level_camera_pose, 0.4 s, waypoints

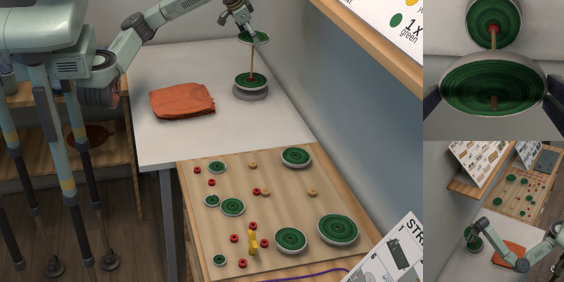R 152 692 1558, 45 88 13, -27 0 96, 119. Base. Camera 1728, 0 60 80, 100 0 0
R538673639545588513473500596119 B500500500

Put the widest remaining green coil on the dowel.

R538699639545588513473500596108
